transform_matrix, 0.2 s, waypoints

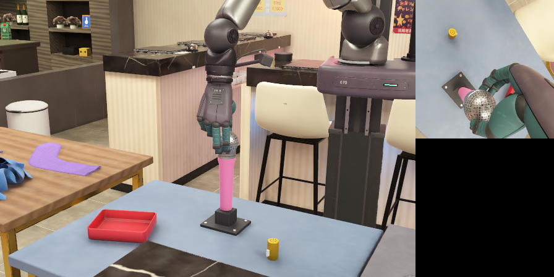R 464 -260 219, -47 -6 -88, 88 10 -47, 44, tips 15 17 124, 23 76 125, 6 75 125, -10 42 56, -22 41 51. Base. Camera 1532 87 548, -90 -33 -28, -34 94 0
matrix: -0.113 0.875 -0.470 0.464 0.994 0.096 -0.061 -0.260 -0.008 -0.474 -0.881 0.219; gripper: 0.044; thumb: 0.015 0.017 0.124; index: 0.023 0.076 0.125; middle: 0.006 0.075 0.125; ring: -0.010 0.042 0.056; little: -0.022 0.041 0.051
base: 0.000 0.000 0.000

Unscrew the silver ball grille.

matrix: -0.683 0.643 -0.348 0.462 0.731 0.602 -0.322 -0.258 0.002 -0.474 -0.880 0.219; gripper: 0.029; thumb: 0.017 0.049 0.115; index: 0.022 0.060 0.122; middle: 0.006 0.059 0.120; ring: -0.011 0.042 0.057; little: -0.021 0.041 0.052
